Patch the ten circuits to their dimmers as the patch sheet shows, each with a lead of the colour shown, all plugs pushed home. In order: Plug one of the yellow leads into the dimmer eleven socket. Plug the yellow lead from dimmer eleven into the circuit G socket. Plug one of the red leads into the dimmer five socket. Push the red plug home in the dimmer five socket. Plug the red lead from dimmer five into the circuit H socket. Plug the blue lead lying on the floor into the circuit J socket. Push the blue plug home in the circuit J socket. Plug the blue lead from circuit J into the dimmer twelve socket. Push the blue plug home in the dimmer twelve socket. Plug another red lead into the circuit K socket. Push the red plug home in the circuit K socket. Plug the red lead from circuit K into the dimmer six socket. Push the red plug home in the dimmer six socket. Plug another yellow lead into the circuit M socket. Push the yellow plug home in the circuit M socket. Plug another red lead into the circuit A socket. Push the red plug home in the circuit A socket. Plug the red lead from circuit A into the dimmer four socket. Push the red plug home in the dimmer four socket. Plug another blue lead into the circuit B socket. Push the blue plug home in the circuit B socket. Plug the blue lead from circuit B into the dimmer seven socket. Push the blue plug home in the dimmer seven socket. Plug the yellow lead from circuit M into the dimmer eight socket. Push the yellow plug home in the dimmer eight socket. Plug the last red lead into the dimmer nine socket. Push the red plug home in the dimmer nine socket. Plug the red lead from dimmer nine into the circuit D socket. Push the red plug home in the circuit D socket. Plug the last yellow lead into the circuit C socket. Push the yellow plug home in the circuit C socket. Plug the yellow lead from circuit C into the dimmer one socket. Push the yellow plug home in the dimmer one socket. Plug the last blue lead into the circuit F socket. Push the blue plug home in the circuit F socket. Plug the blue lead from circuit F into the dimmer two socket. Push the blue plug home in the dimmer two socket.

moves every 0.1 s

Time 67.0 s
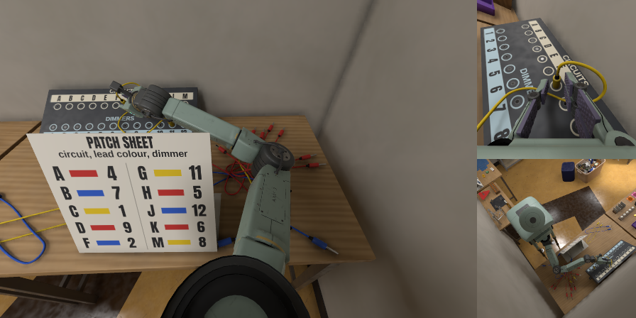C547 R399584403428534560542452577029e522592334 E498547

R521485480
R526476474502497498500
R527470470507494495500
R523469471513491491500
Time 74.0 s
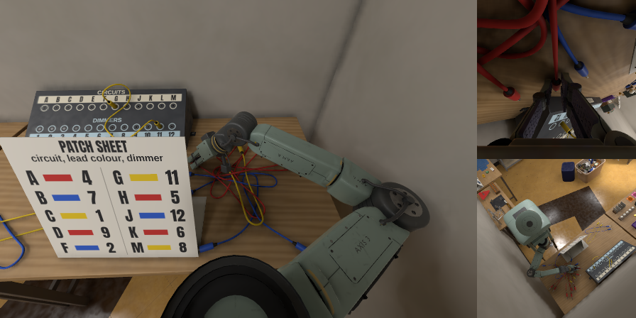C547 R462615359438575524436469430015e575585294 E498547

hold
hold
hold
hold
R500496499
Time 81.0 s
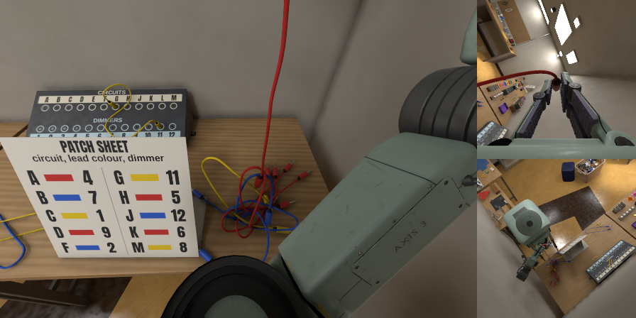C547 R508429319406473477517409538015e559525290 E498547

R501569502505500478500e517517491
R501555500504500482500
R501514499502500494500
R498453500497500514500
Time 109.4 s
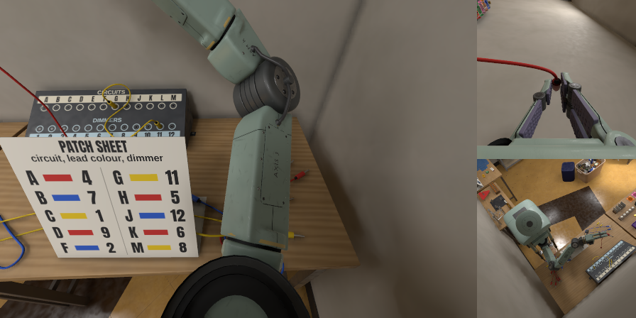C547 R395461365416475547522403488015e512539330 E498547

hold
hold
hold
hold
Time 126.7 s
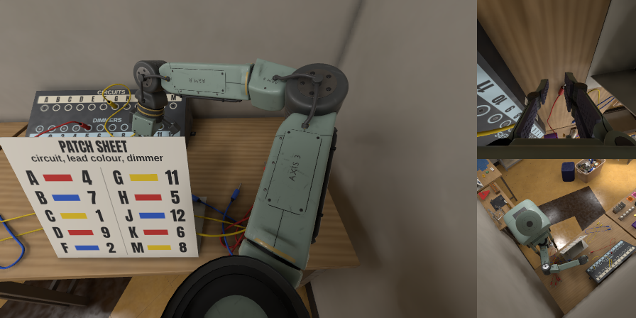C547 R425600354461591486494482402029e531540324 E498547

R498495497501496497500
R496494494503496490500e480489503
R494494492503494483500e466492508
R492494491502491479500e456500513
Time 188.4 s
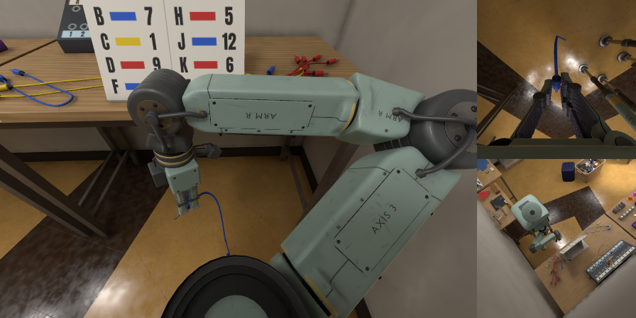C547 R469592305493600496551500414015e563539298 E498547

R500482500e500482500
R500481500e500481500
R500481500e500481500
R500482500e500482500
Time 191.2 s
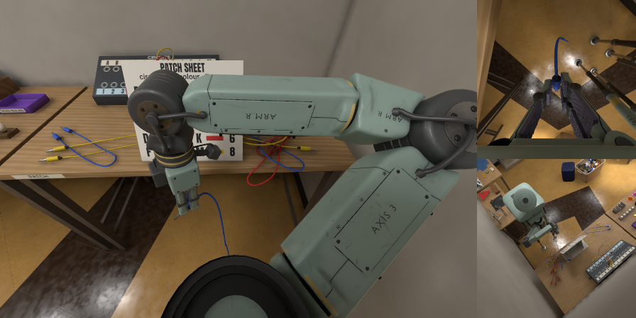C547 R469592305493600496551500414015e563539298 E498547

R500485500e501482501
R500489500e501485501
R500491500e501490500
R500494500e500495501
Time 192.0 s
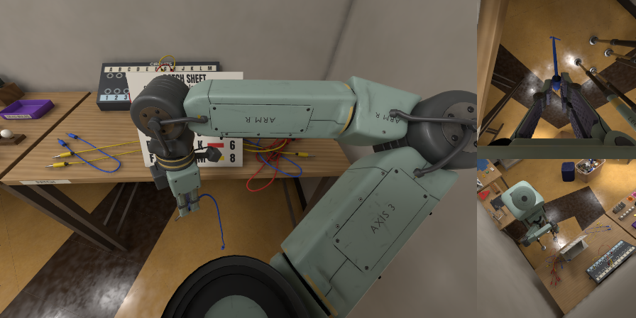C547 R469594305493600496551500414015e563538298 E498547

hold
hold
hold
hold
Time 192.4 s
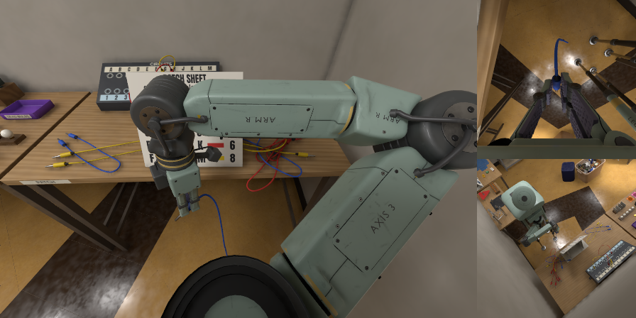C547 R469594305493600496551500414015e563538298 E498547

hold
hold
hold
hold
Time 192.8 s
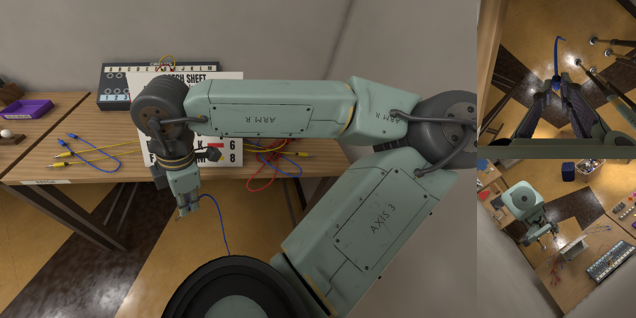C547 R469594305493600496551500414015e563538298 E498547

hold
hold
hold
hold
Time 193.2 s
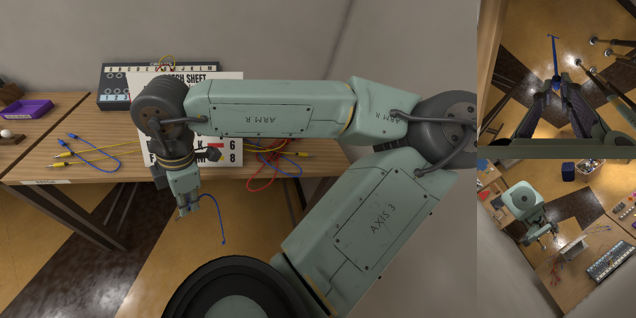C547 R469594305493600496551500414015e563538298 E498547

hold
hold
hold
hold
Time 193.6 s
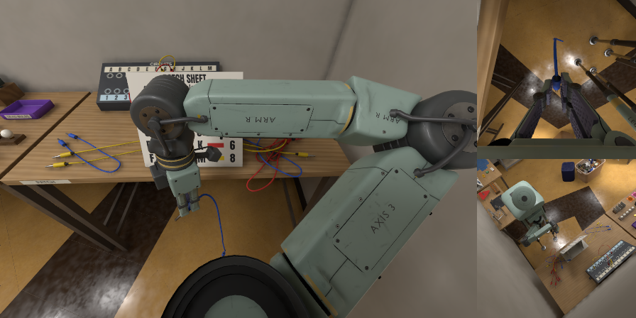C547 R469594305493600496551500414015e563538298 E498547

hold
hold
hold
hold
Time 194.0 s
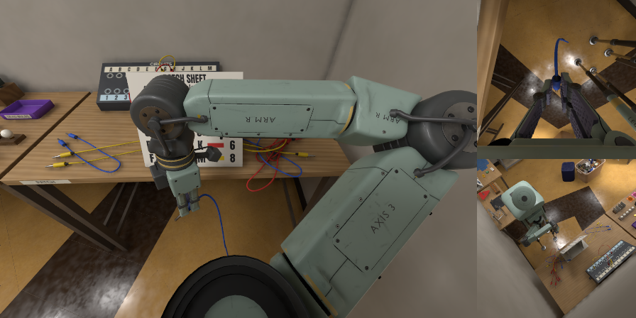C547 R469594305493600496551500414015e563538298 E498547

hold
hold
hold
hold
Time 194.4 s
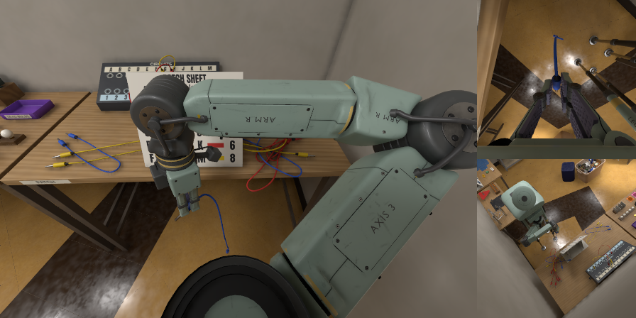C547 R469594305493600496551500414015e563538298 E498547

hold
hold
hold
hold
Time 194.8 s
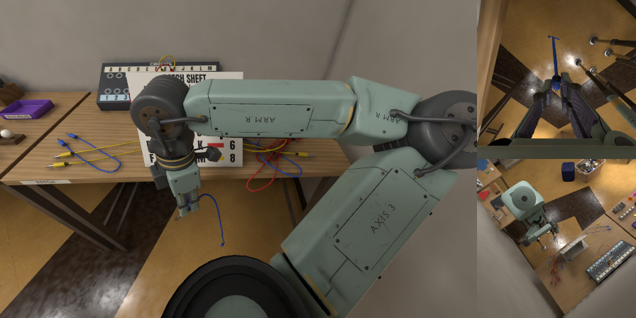C547 R469594305493600496551500414015e563538298 E498547

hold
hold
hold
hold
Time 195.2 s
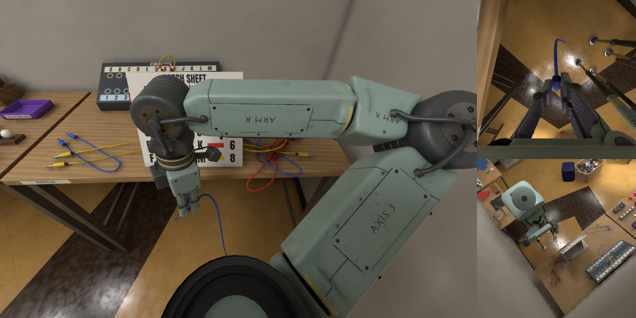C547 R469594305493600496551500414015e563538298 E498547

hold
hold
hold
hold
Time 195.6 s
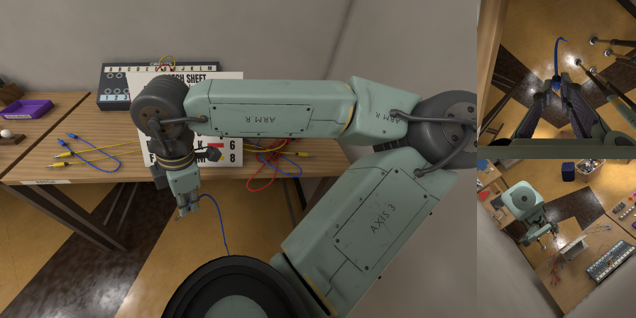C547 R469594305493600496551500414015e563538298 E498547

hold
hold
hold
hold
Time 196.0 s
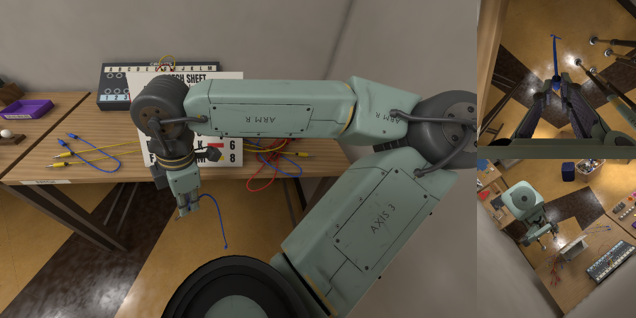C547 R469594305493600496551500414015e563538298 E498547

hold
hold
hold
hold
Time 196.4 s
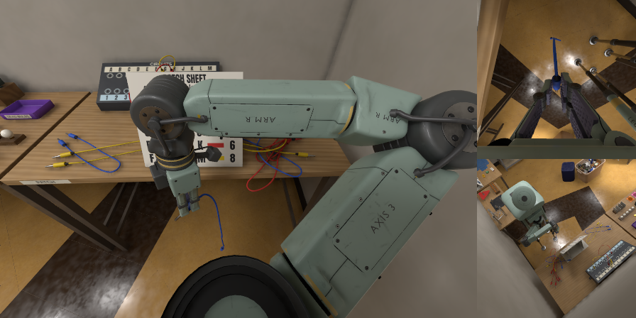C547 R469594305493600496551500414015e563538298 E498547

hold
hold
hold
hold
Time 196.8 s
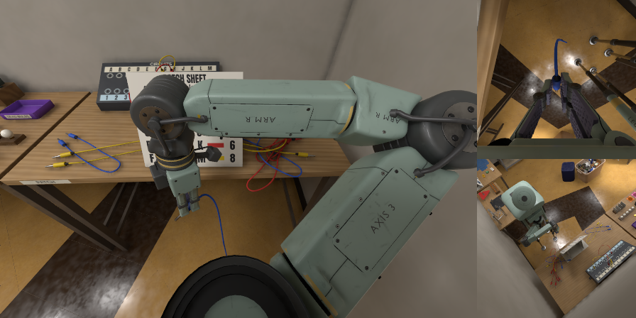C547 R469594305493600496551500414015e563538298 E498547

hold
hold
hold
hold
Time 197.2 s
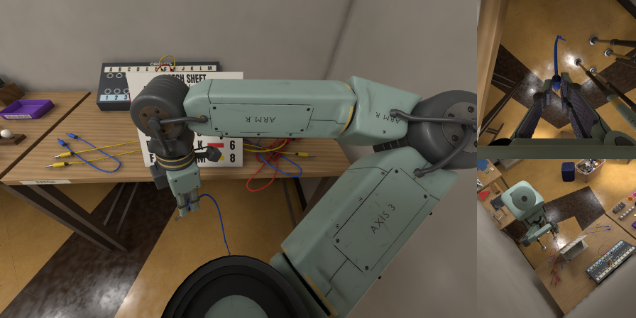C547 R469594305493600496551500414015e563538298 E498547

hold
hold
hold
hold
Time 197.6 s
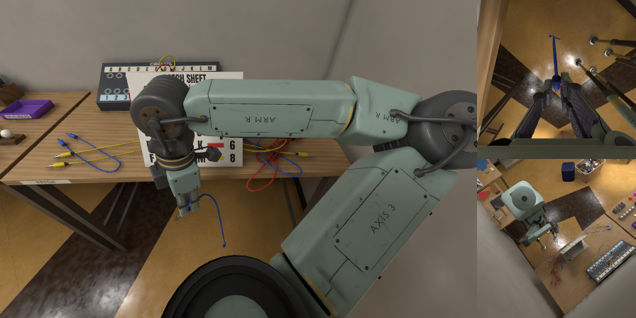C547 R469594305493600496551500414015e563538298 E498547

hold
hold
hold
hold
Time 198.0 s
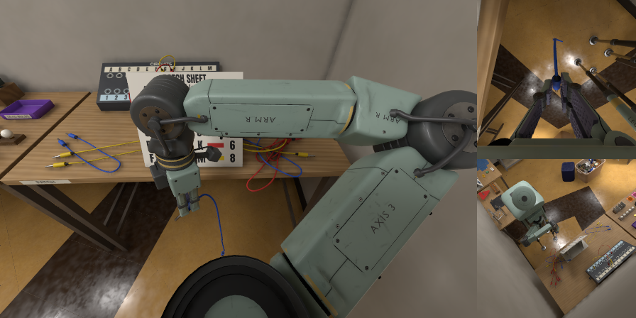C547 R469594305493600496551500414015e563538298 E498547

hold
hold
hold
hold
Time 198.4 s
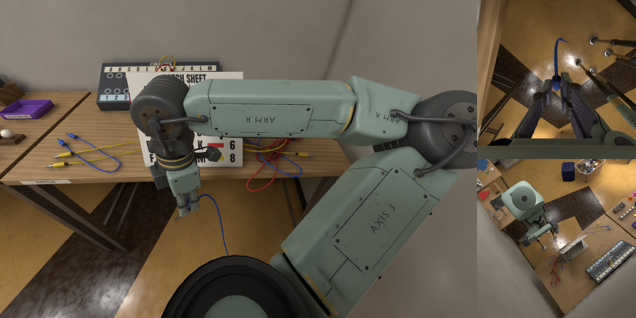C547 R469594305493600496551500414015e563538298 E498547

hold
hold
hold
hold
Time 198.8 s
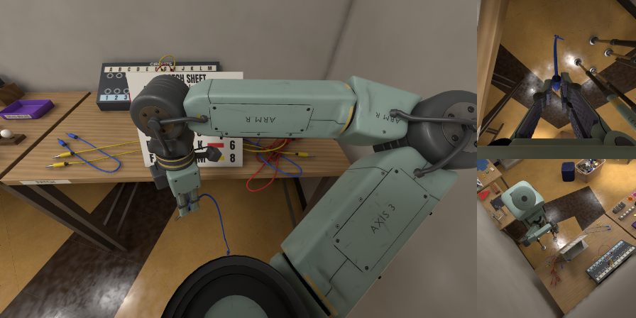C547 R469594305493600496551500414015e563538298 E498547

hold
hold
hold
R500495501500499500500
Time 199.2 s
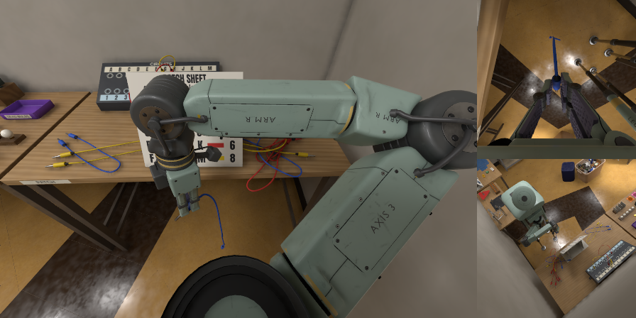C547 R469593305493600496551500414015e563538298 E498547

R500488503500498500500
R500479506500494500500
R501472508501488500500
R502467509501480501500
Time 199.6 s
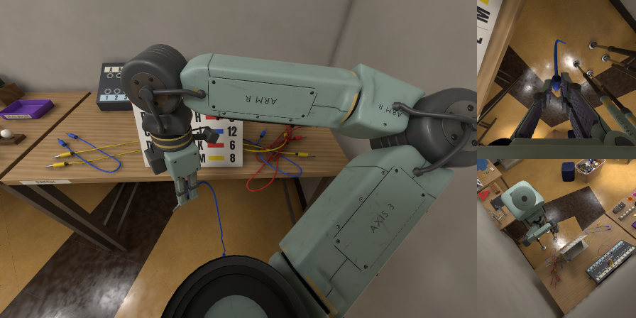C547 R469583308493600496563501422015e562538299 E498547

R503466508501473500500e492509516
R503469507501469500500
R503473506501468500500
R504474506501468500500e490501511
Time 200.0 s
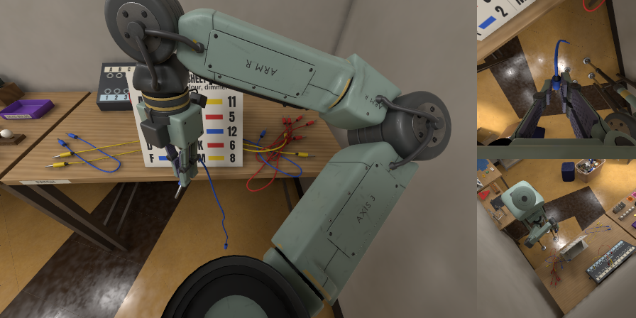C547 R471570311494600494591503459015e558542306 E498547

R504474506501467500500e491495506
R504475506502468500500e493491502
R505475505502468500500e494489500
R505474505502468500500e495487497
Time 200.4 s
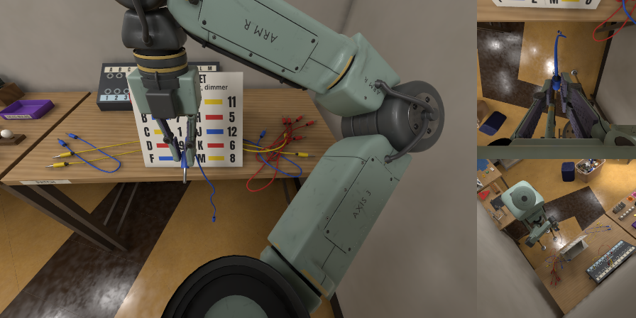C547 R473558314497600494600504508015e555539307 E498547

R505474506502468501500e495488497
R506473506503467501500e497488495
R507474505505467501500e500483487
R507475505507468501500e503479481
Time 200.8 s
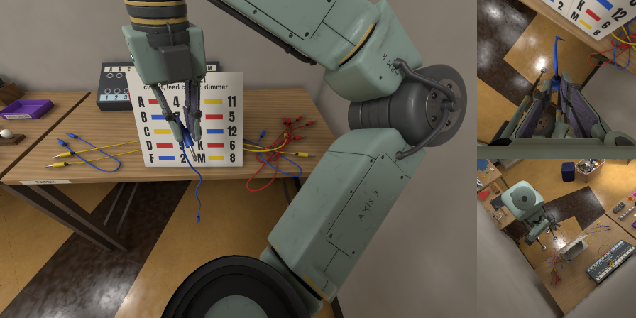C547 R475548316497600497587503549015e553532304 E498547

R506474505508469501500e504480480
R506475506510469501500e504484481
R507475506511469500500e505489482
R508474505513470500500e505492485
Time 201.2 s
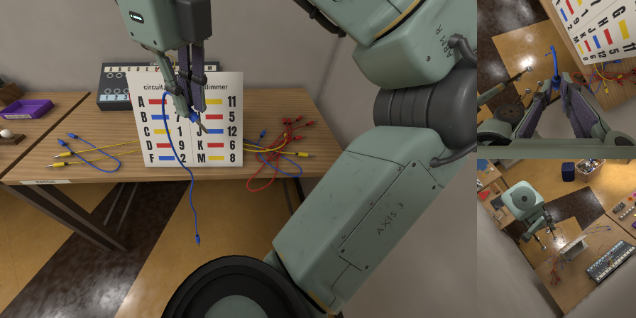C547 R479535318494599512550492586015e555525296 E498547

R507475505514471499500e506496488
R508475506516471498500e507499491
R508476506517472498500e507502494
R508474506519473497500e508503493
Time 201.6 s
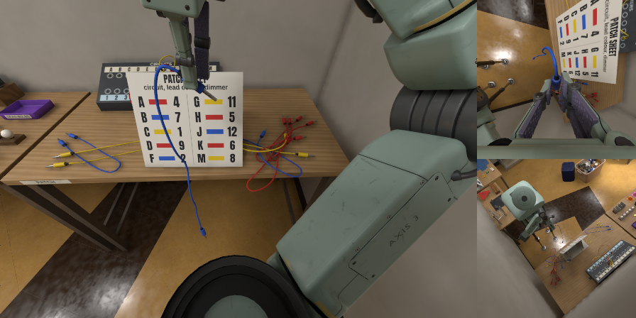C547 R482525321488595530514472595015e558525292 E498547

R509472506520475496500e511499483
R511469506522478496500e516496470
R513465507524481497500e516500472
R515461507525486499500e515506479
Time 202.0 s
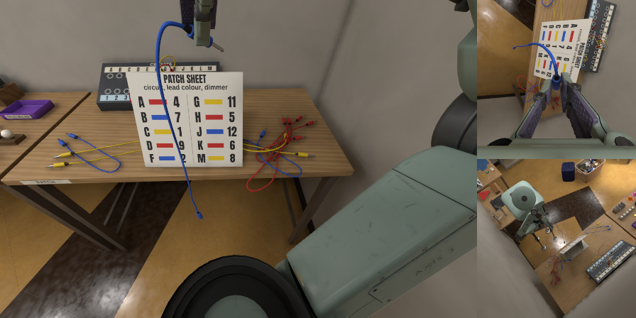C547 R486511323480581554481442579015e563524282 E498547

R516457509527491503500e517509478
R518454508527496507500e517513482
R520453508526499509500
R521452509526500510500
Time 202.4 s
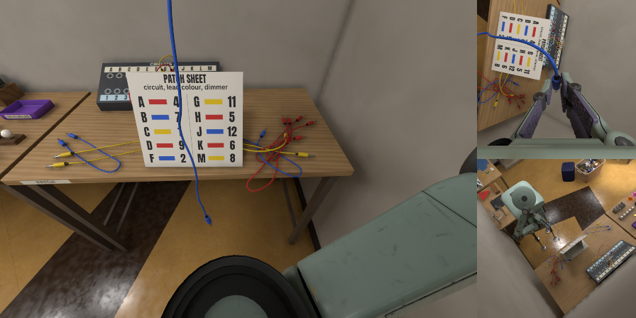C547 R496488327468548582482412544015e570530275 E498547

R521453508526500511500
R523453507526500511500
R524454508526500511500
R524454508526500511500
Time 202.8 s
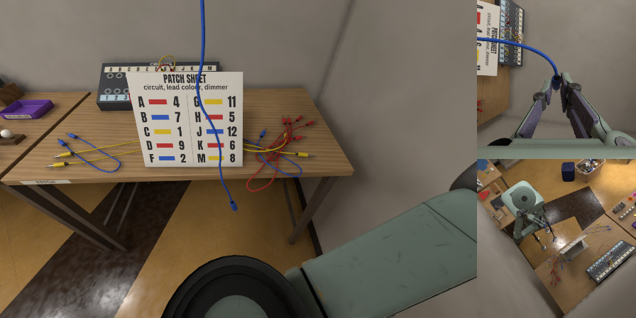C547 R504470330464513592494401512015e575539275 E498547

R525454507524500511500e505522513
R524458506519500509500e501514513
R522462506514500506500e498505510
R519467506510500504500
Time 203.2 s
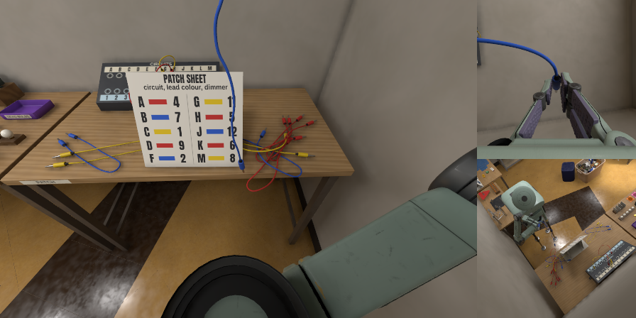C547 R517449332465479591507402480015e576544279 E498547

R516474505506500503500
R512480503503500502500
R509485502
R506491501
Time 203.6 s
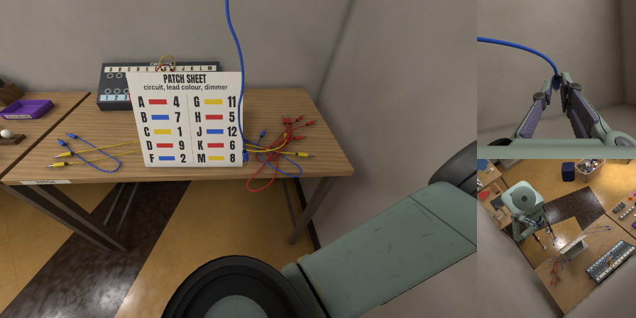C547 R521442334465475590508403476015e575542280 E498547

R504495501
hold
R500500500501500500500
R499500500
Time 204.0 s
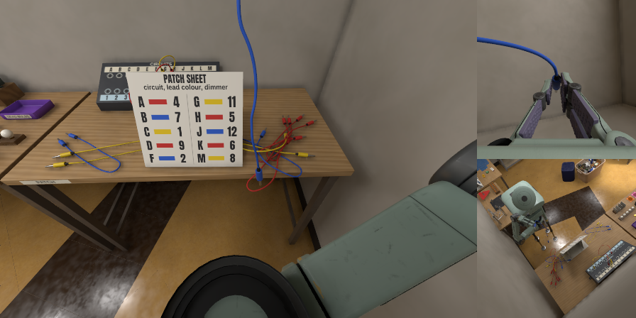C547 R522440334465474590509403475015e574541280 E498547

hold
hold
hold
hold
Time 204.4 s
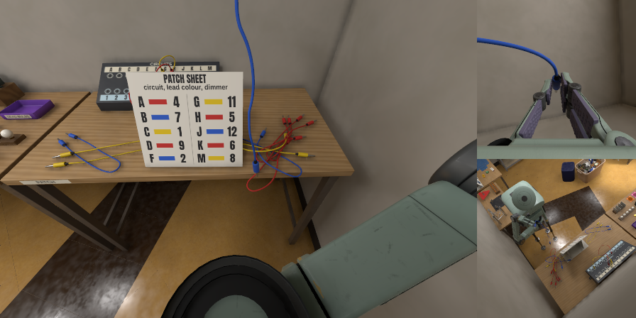C547 R522440334465474590509403475015e574541280 E498547

hold
hold
hold
B503499500
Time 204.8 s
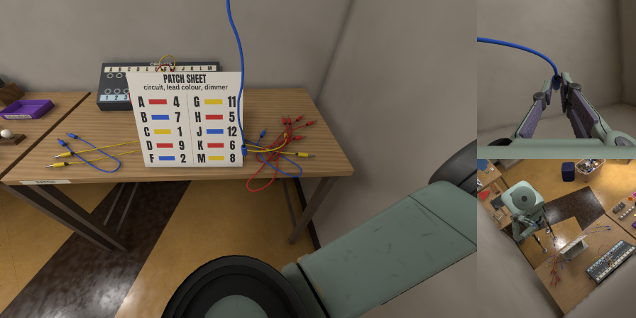C547 R522440334465474590509403475015e574541280 E498547

B511497500
B522494500
B533492500
B542489499
